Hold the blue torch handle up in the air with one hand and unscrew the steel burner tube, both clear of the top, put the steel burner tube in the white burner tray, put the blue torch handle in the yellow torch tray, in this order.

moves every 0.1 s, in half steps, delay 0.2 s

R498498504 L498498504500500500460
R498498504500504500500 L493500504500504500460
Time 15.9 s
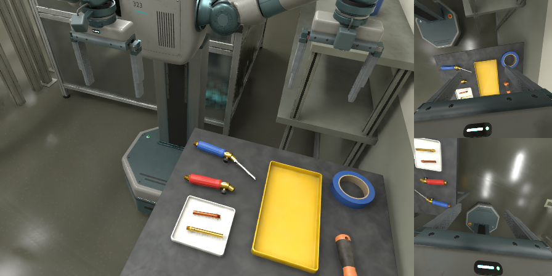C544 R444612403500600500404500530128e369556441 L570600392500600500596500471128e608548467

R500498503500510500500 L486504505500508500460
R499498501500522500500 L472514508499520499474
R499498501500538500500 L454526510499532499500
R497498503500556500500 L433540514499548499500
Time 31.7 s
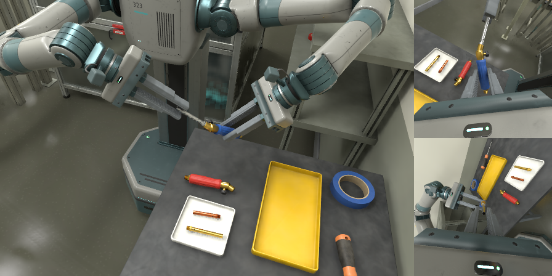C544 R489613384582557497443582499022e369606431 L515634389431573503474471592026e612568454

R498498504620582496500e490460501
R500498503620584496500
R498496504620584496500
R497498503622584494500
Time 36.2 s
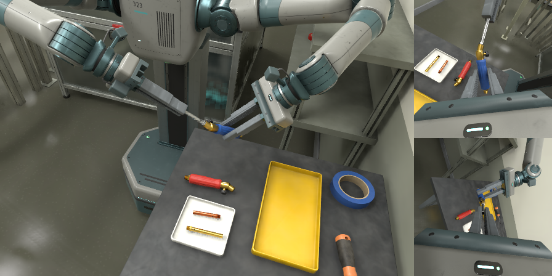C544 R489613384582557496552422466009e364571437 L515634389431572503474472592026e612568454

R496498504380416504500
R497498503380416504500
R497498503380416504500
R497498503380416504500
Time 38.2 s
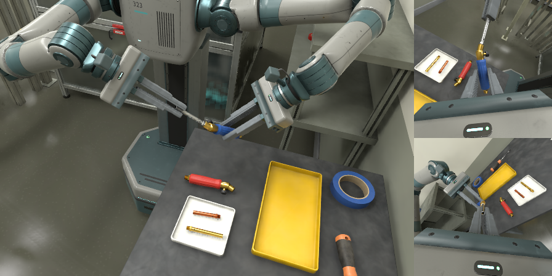C544 R488612384583556496451569447009e370610431 L515634389431572503474471592026e612568454

hold
R497496506541526500513e499482499
R497496506581554498500
R498496504608574497500
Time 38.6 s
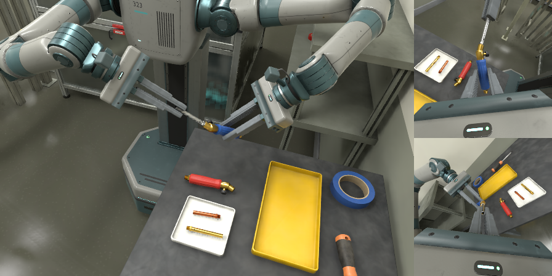C544 R488612384583556497449572452022e370610431 L515635389431572503474471592026e612568454

R498500504615580496500
R500498503618580496500
R498498504619580494500e489466503
R500498503619582494500
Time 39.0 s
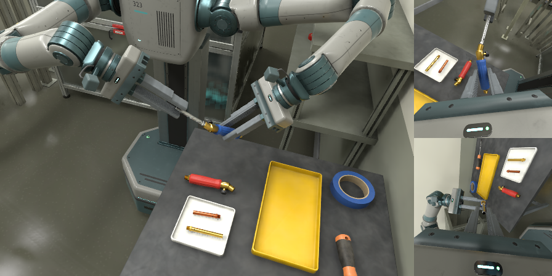C544 R488612384582557497446579529022e367604431 L515635389431573503474471592026e612567454

R497498503619582494500
R498498504619582494500
R498498504619582494500
R498498504618582496500
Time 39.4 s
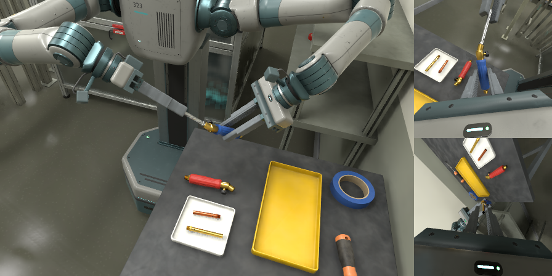C544 R488612384582556497480535592022e365598432 L515634389431573503474471592026e612568454

R498498504618580496500
R500498503619580494500e497448506
R499498501619582494500
R499498501619582497500
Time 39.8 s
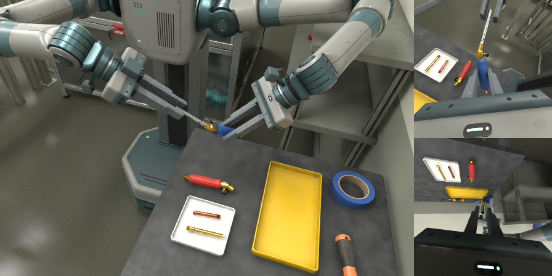C544 R489612384583556497526466590022e364590433 L515634389431573503474471592026e612568454

R497498503619582497500
R497496503618582496500
R497498503618582496500
R497498503618582496500
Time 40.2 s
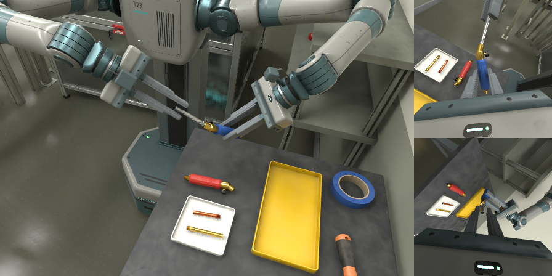C544 R489613384582557497555421526022e363579435 L515635389431573503474471592026e612568454

R498498504619582494500
R498498504618582496500
R498498504618580496500
R500498503618580496500
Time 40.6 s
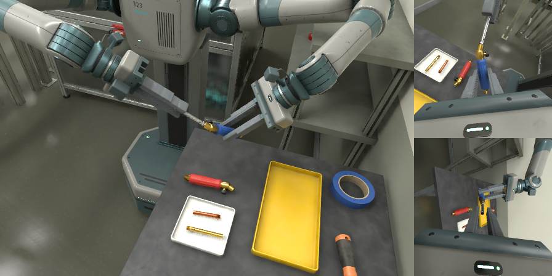C544 R489613384583556497545431444022e364569437 L515634389431573503474471592026e612568454

R500498503618580496500
R500498503618580496500
R497498503618582496500
R497498503620582496500
